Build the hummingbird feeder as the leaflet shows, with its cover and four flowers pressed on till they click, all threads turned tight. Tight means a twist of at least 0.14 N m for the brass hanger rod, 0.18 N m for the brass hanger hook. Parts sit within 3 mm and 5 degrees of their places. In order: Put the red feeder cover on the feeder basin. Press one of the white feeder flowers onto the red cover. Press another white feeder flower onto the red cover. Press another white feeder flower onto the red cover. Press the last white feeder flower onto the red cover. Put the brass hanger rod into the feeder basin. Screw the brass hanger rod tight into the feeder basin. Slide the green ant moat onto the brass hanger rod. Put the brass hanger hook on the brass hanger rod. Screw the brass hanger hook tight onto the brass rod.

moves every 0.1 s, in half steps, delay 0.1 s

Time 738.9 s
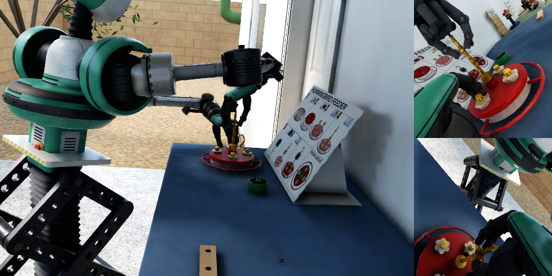C516 R530579579497600499405497468021t514529624i524565625m506564625r490540566l479539559e525528515 L525607599525586455460551576064t515489624i524411625m506410625r490457556l478458550e425572626

R502500501500506500500t500503501i500495500m500495500
R502500501500516500500t500503501i500495500m500496500
R500500500500540500500t500501500e504498471
R500502500500564500500t501504498i500499499m500498499
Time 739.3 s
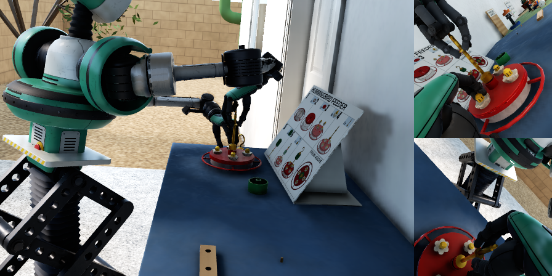C516 R530579580498600499404498473014t515532625i524560625m506560626r490540566l479539559e526528515 L525607599525586455460552576064t515489624i524411625m506410625r490457556l478458550e425572626

R501502498500590500500t501510497i499497499m499496498r500500497l500500498e500500415
R503500500500610500500t502515495i499495498m499494497 Lt502491500
R500498500500618500500t503516495i499494498m499493497r500500497l501500497
R500498500501618498500t503516494i498493497m500492496r500500497e478508388
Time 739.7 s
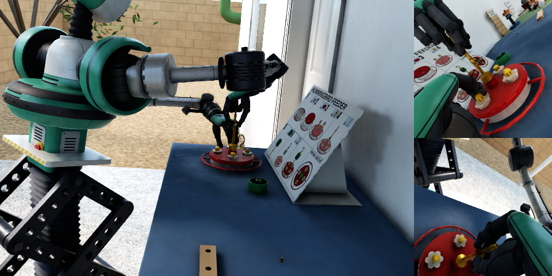C516 R530580580498600500406499535011t514533624i524559625m506559625r490540564l479539558e525528499 L525607599525586455460552576064t515489624i524411625m506410625r490457556l478458550e425572625

R500498500501614498500t503516495i498491497m500491496l501501498
R500498500501610498500r500500497l500500498
R500498503501604498500l500500498
R500498503501596498500r500501497l500500498
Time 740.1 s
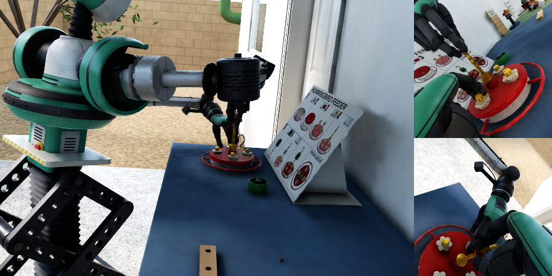C516 R530580579500600501473499596010t514534624i524558625m506559625r490540560l479540555e520531478 L525607599525586455460552576064t515489624i524411625m506410625r490457556l478458550e425572625

R502500501501592498500
R502500501501592498500t504517494r500501498l500501498e494496489
R500500503500592497500 Lt501491499
R502500501500596497500
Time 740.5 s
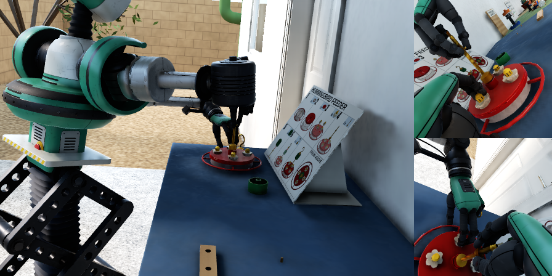C516 R530579580500600502540498591009t514534624i524558625m506558625r490541558l479540553e517532472 L525606599525586455460551576064t515489624i524411625m506410625r490457556l478458550e425571625

R502502501500602497500r500501499l500501499
R503500503498608499500
R503502503497614497500e529456610
R503502503497618497500r499501499e519450631 Lt501491500
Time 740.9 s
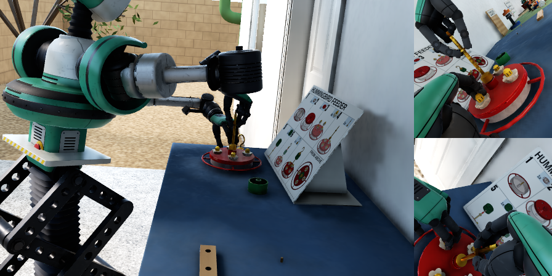C516 R530579580501600502588498548009t515534624i524558625m506558625r490542557l478541552e521527482 L525607599525586455460552576064t515489624i524411625m506410625r490457556l478458550e425571625

R504500501497620497500
R504502501496620499500e497462622
R504504501496620499500e479442615
R503502500496620499500e470442601
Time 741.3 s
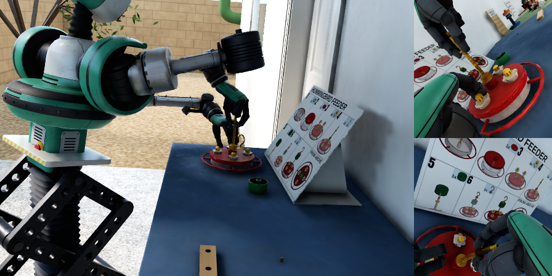C516 R530580580502600500593498463009t515533624i524558625m506558625r490542556l478542551e524519508 L525607599525586455460552576064t515489624i524411625m506410625r490457556l478458550e425572625

R503502500496620499500e468458589
R504502498496606499500
R503502500497580500500e482488545 Li498509501
R501502498497556503500e466458539
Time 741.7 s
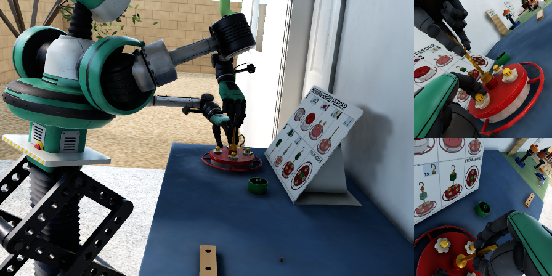C516 R530579580502600498527497404009t515533624i524558625m506558625r490542556l478542551e518510525 L525607599525586455460552576064t515489624i523411625m506410625r490457556l478458550e425571625

R501500498499532502500e467456529 Li498510501
Rm500494497r500501500l500500499 Li498510500
hold
hold
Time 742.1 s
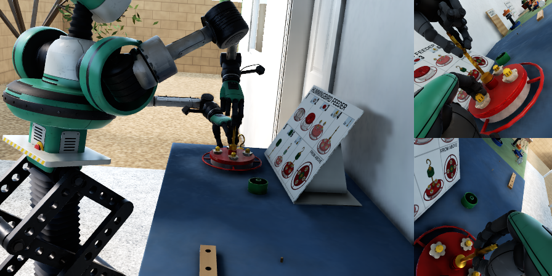C516 R530579580501600497508497400010t515533624i524558625m506558625r490543556l478542551e513504531 L525607599525586455460552576064t515489624i524411625m506410625r490457556l478458550e425572626

Li498509500
R502500501500500500500
hold
Li498510500
hold
R501502498t502513496i499494498m500495498
R501502498500496500500t501504499i500498499m500499499
R503502497499486502500t500499500i500501500m500501500 Li498509500
R503502497499462502500t500499500i500502500m500502500
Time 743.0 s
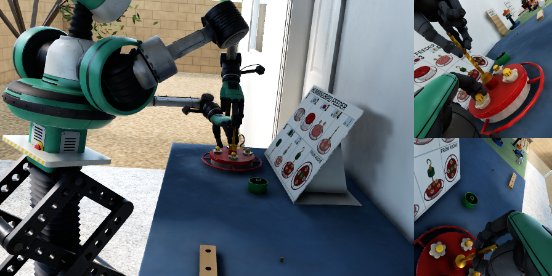C516 R530579580501600497509497400010t515533624i524558625m507558625r490543556l478542551e513503531 L525607599525586455460552576064t515489624i524411625m506410625r490457556l478458550e425572626

R503502500500434500500t500499500i500503500m500502500 Li498510500
R501502498500406500500t500499500i500503500m500503500e496474462
R501500498500390500500t500498499i500503500m500503500e509486438
R500500500500382503500e531518410
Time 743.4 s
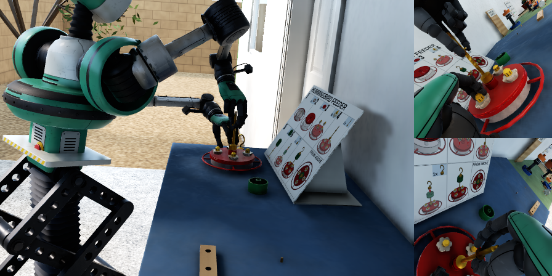C516 R530580580502600497552497415016t515530624i524561625m507561625r490543556l478542551e513500526 L525607599525586455460552576064t516489624i524411625m506410625r490457556l478458550e425572626

R500500503500380503500e544550389
R502500501502380501500i500502500m500501500r500499501l500499501e540572375
R502500501503382500500t500501500m500501500r500500503l501497503e526582366
R500498500503382500500t500501501m500502501r500498506l500499504 Lt500491499
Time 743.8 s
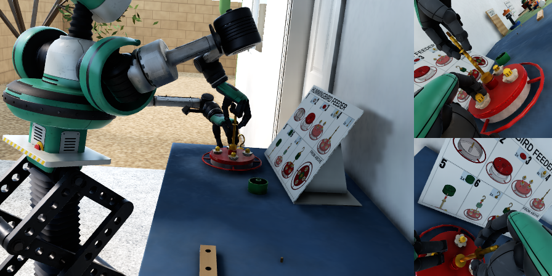C516 R530580580502600498597498475020t515528623i524563625m507563625r490543556l478541551e520509504 L525606599525586455460552576064t515489624i524411625m506410625r490457556l478458550e425572626

R500498500502382501500r500499503l501499503e491582373
R500498500502388501500t500500501r500497504l501500505
R503500500503394503500r500498504
R504500501504402501500
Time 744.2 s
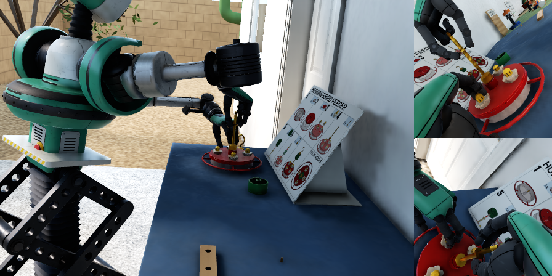C516 R530580580502600499576499565021t515529624i524564625m507565626r490541561l478539555e520525479 L525606599525586455460552576064t515489624i524411625m506410625r490457556l478458550e425572626

R504500501504408501500l500500502
R503500500503412503500r500501502 Lt501491500
R504498501502412504500
R503500503500410503500
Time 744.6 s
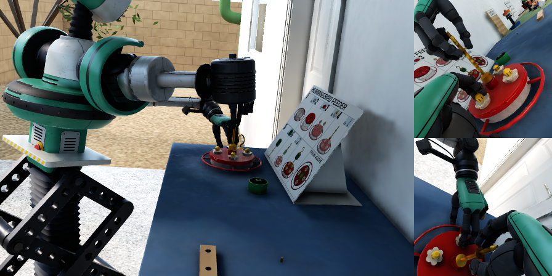C516 R530580580502600501516498599021t515529625i524564625m507565626r490540565l478539559e517531472 L525607599525586455460552576064t515489624i524411625m506410625r490457556l478458550e425572626

R503500503500402503500
R502500501500392503500
R502500501502384504500
R502500501500380506500
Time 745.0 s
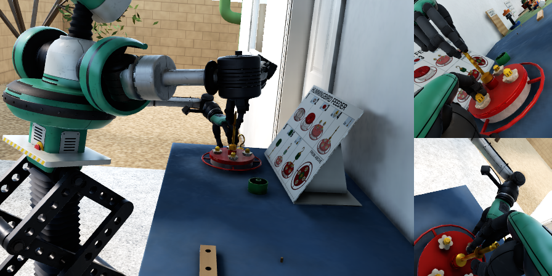C516 R530580579501600501446500584021t515529625i524564625m507565626r490540566l478539559e521529482 L525606599525586455460552576064t515489624i524411625m506410625r490457556l478458550e425572626

R500500503499380504500
R500500503499380502500
R502502501499394502500e501488602
R502502501499416502500
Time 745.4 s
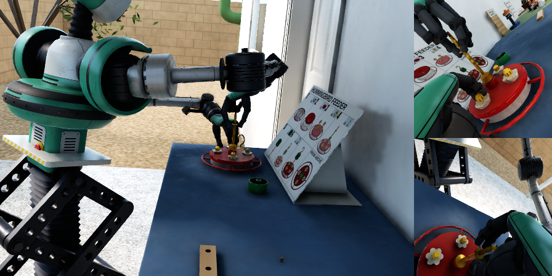C516 R530579579499600501401499511021t515529625i524564625m507565626r490540566l478539559e526529504 L525607599525586455460552576064t515489624i524411625m506410625r490457556l478458550e425572626

R502498501499446502500
R500500500497476500500
hold
hold
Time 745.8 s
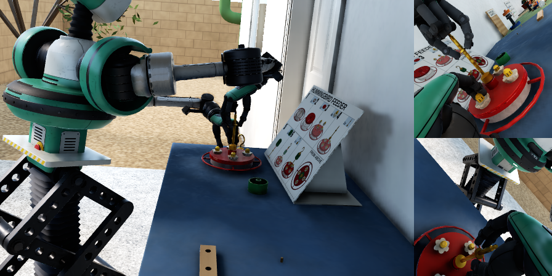C516 R530579580498600500405498469021t515529625i524564625m507565626r490540566l478539559e525528515 L525607599525586455460552576064t515489624i524411625m506410625r490457556l478458550e425572626

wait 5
Rt500501500i500501501m500499500
R503500500t500506500i500496501m500494500
R503500500500502503500
R503500500500508503500t500506500i500493500m500494500
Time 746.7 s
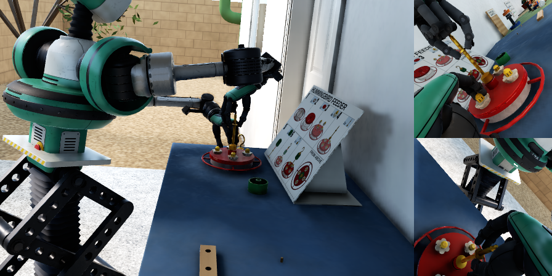C516 R530579579498600499405498469019t515530625i524564626m507563626r490540566l478539559e525528516 L525607599525586455460552576064t515489624i524411625m506410625r490457556l478458550e425572626

R503500500500516500500t500504499i499497499m500498499
R503500500500538500500t501511496i499495498m499495497r500500498l501500498e502496470
R502500501500564500500t502516494i499494497m499493496r500500497
R500500500498590499500m499492496l501500497
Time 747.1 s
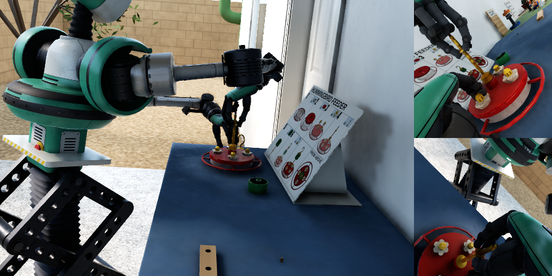C516 R530579579497600499401497483012t514533625i524559625m507561626r490540566l479539559e526528512 L525607599525586455460552576064t515489624i524411625m506410625r490457556l478458550e425572626

R500500500498610499500t503515495m500491496r500500497e494500397
R500498500500618500500t503516495i498494498r500500497l501500497 Lt502491500
R500498500501618498500
R502500501501614498500t502516494r500500497l500500498
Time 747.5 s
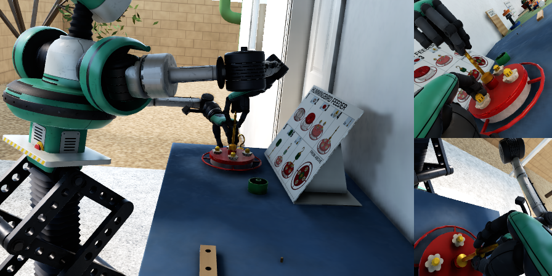C516 R530580579498600500411498546010t515535624i524558625m506560625r490540562l479539556e524528492 L525606599525586455460552576064t515489624i524411625m506410625r490457556l478458550e425572625

R502500501501610498500i498493497l500500498
R502498501501602498500
R502498501501594498500r500501498l500501498 Lt501491499
R500500503500592500500e488500477
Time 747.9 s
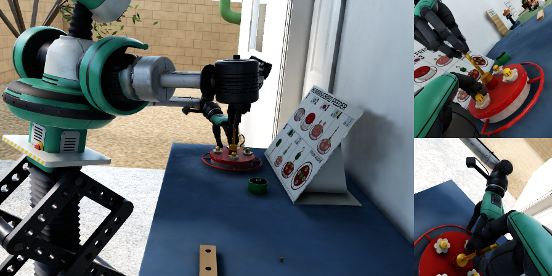C516 R530580579500600501483499599010t515535624i523559625m507560625r490540559l479539553e518532474 L525606599525586455460552576064t516489624i524411625m506410625r490457556l478458550e425572625

R500500503500592500500 Lt500491499e501504498
R502500501500592500500i499493498r500501498l500501499e501484511 Li497509500
R504500501498596499500
R504500501498606499500e526472565
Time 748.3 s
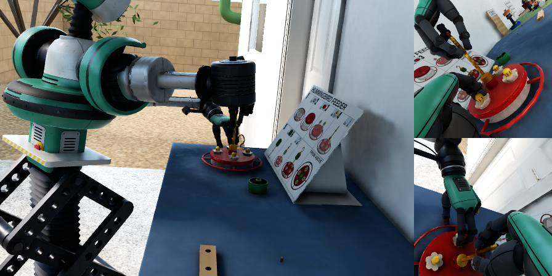C516 R530580579501600502541498591010t514535624i523559625m507560625r490541558l479540552e517531472 L525607599525586455460552576064t516489624i524411625m506410625r490457556l478458550e425572625

R503502503498614499500r499502499l500501500 Lt500491500
R504502501497618500500 Li498509500
R504502501496620499500e519448628
R503502500496620499500
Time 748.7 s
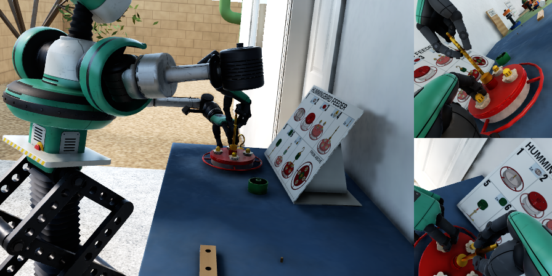C516 R530580580502600502593498536010t515535624i524559625m507560625r490543556l478542551e523525489 L525607599525586455460552576064t516489624i523411625m506410625r490457556l478458550e425572626

R504502498494620500500e495462621
R503504497494620500500e482452609 Lt499491499
R503502497494620500500e471448600
R503502497494620500500e470462586
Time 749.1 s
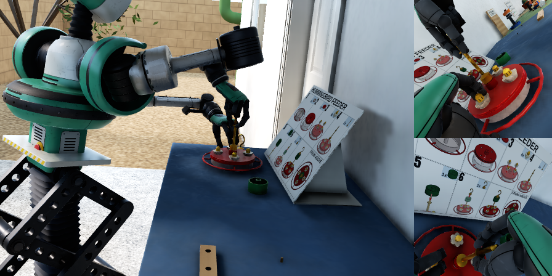C516 R530580580502600500587498451010t515534624i523558625m507559625r490543556l478542551e522515514 L525607599525586455460552576063t516489624i524411625m506410625r490457556l478458550e425572626

R503502497496606502500e476478564
R500502497496580502500e480484541
R500502497499554502500e471464533
R500502497499528502500e475466523
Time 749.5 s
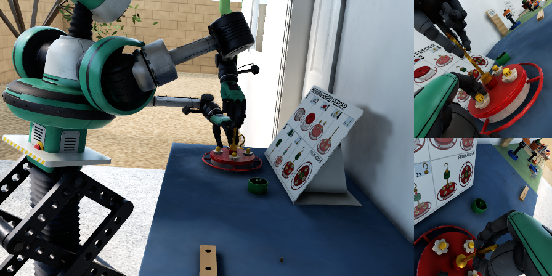C516 R531580580501600498525497403010t515533624i523558625m507559625r490543556l478542551e517509528 L525607599525586455460552576063t516488624i524410625m506410625r490457556l478458550e425572625

R500500497
hold
hold
hold
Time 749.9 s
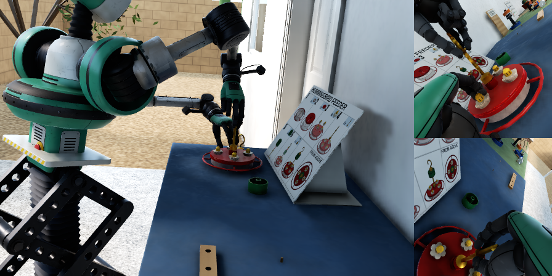C516 R531580580501600497508497400010t514533624i523558625m507559625r490543556l478542551e514504531 L525607599525586455460552576063t516488624i524410625m506410625r490457556l478458550e425572625

R500500500500500500500
hold
Lt499492500
hold
R500500500500500500500
Ri499495498
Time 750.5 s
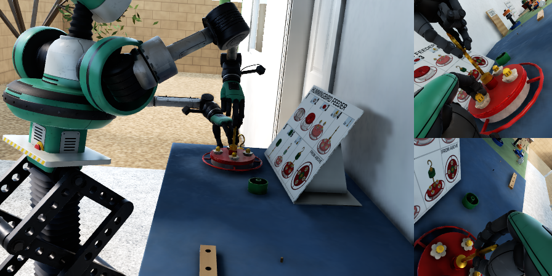C516 R531579580501600497508497400010t514534624i523558625m507559625r490543556l478542551e514504531 L525607599525586455460552576064t515489624i524410625m506410625r490457556l478458550e425572625

hold
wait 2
R501502498499496502500t501508498i500498500m500497499
R500502497499488504500t500499500i500501500m500501500
R500502497499464504500
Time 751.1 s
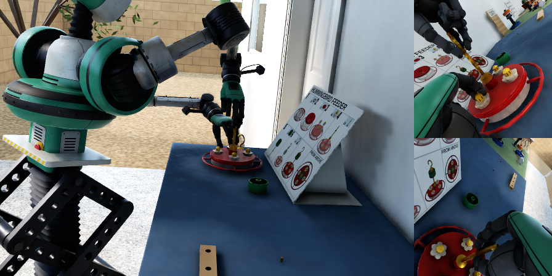C516 R531579580502600498508497400010t515534624i523558625m507559625r490543556l478542551e514504531 L525607599525586455460552576064t515489624i524410625m506410625r490457556l478458550e425572625

R501502498500438503500t500499500i500502500m500502500
R501502498502410501500t499499500i500502500m500503500e496474465
R500500500502390501500t499499500i500503500m500503500 Lt499491499
R500500500502380501500t499499499e524510415
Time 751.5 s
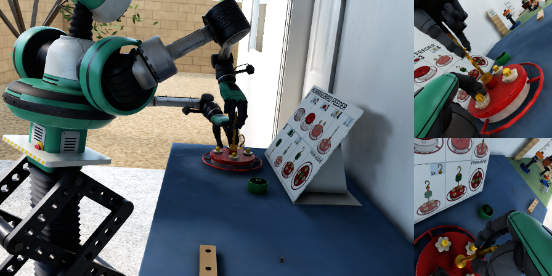C516 R531580579501600497549497413016t515530624i524560625m507561625r490543556l478542551e514501526 L525607599525586455460552576064t515489624i524410625m506410625r490457556l478458550e425572625

R499500502502378501500e542548391
R500500503503380500500e541572377
R500498503504380501500i500501500m500501500r500499501l500499501e526580366
R500498500504380501500t501500500r500499502l500500503
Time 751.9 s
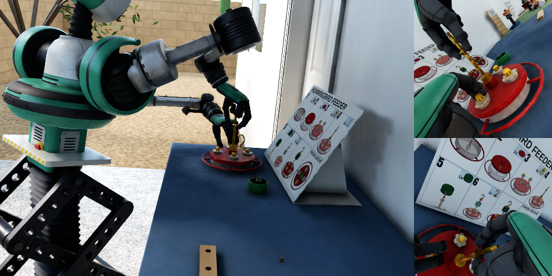C516 R530580580501600498596498472019t514529624i524562625m507563625r490543556l478542551e520509505 L525607599525586455460552576063t515489624i524411625m506410625r490457556l478458550e425572625

R500498500503382500500i500502500m500501500r500498506l501498505
R500498500503388500500t501500501r500499504l501499503 Lt500491500
R500498503503394500500r501497504l501498505
R502498501504402501500i500501501r500498503
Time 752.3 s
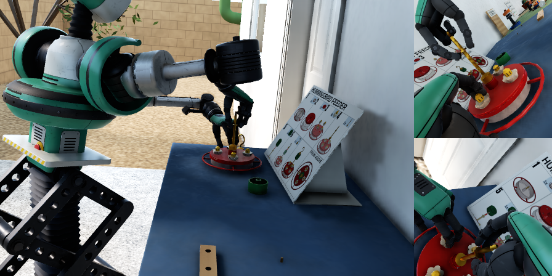C516 R530580579501600500578499563020t515529624i524564625m507564625r490541561l478540555e519523479 L525607599525586455460552576063t514489624i524411625m506410625r490457556l478458550e425572625

R502498501504408501500m500501500r500499503
R503496503504410501500l500500502
R503498503504410501500r500500502
R503498503503408503500r500501502e514504523
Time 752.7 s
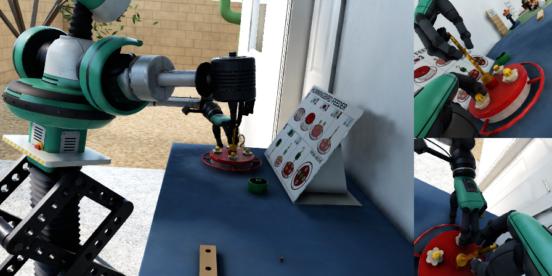C516 R530580580501600501519499598021t515529625i524565626m507565625r490539564l479539559e517530472 L525607599525586455460552576064t514489624i524411625m506410625r490457556l478458550e425572625

R503498503503404503500e523508544 Le499504502
R502500501503392503500 Lt501491499
R502500501503384503500
R500500503503380503500
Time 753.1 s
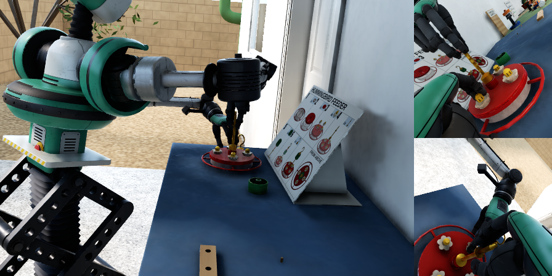C516 R530580579499600501450499586021t515529625i524565626m507565625r490540566l478539560e521531481 L525607599525586455460552576064t514489624i524411625m506410625r490457556l478458550e425572626

R502500504500380503500 Lt501491500
R500500503500380503500e512492617
R500500503500388503500e502484608
R500500503500410500500
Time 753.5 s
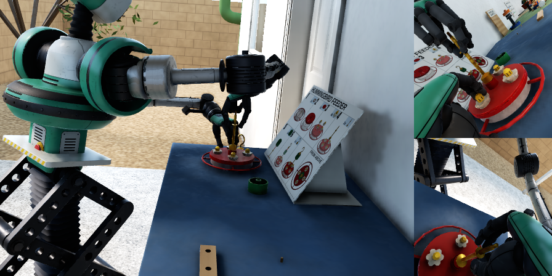C516 R530580579497600501401497516021t515529625i524565626m507565625r490540566l478539560e526530503 L525607599525586455460552576064t514489624i524411625m506410625r490457556l478458550e425572626

R502500501498440499500
R502500501500470500500 Lt502491499
hold
hold
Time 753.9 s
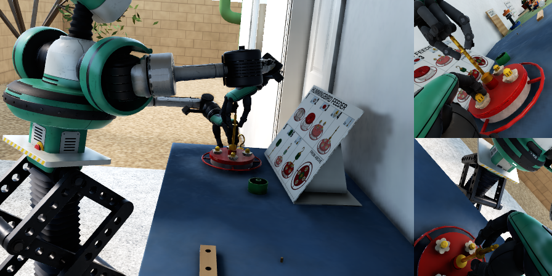C516 R530580579497600499404497470021t515529625i524565626m507565625r490540566l478539560e526529515 L525607599525586455460552576064t515489624i524411625m506410625r490457556l478458550e425572626

Lt501491500
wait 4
R500500500498500499500t500502500i500498500
R501500498498502499500t500506500i500494500m500496501
R501500498497506500500i500494500
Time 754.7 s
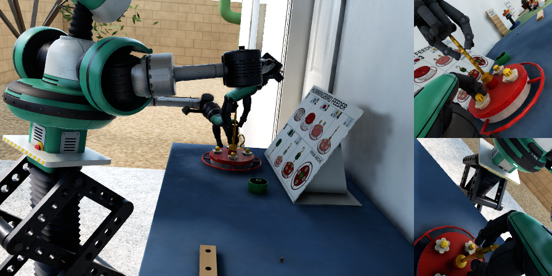C516 R530580579498600499405497469021t515529625i524565626m507565625r490540566l478539560e526529515 L525607599525586455460552576064t515489624i524411625m506410625r490457556l478458550e425572626

R500500500499516502500t500505500i500494500m500495500e499492489
R500502500500540500500t500502499i500498499m500499499 Lt502491499
R500500500501564498500t501509497i499496498m500497498r500500499l501500499
R501500498500590500500t502516495i499494497m499494497r500500497l501500497
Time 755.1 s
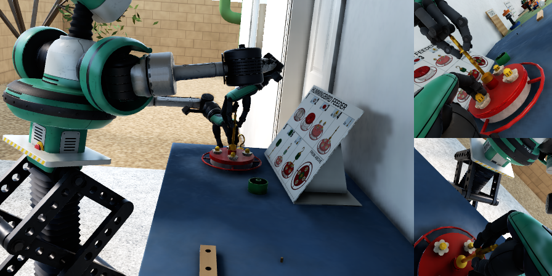C516 R530580579498600499401498484013t515532625i524559626m507561626r490540566l478539560e526528512 L525607599525586455460552576064t515489624i524411625m506410625r490457556l478458550e425572626

R500500500500608500500t503519493i498492497m499492496e494504397 Lt502491500
R500500500500616500500m499491497r500500497l501500497
R500498500501618498500t503517494i498491497m500491497r500500497l501500497
R502498501501614498500e473508400
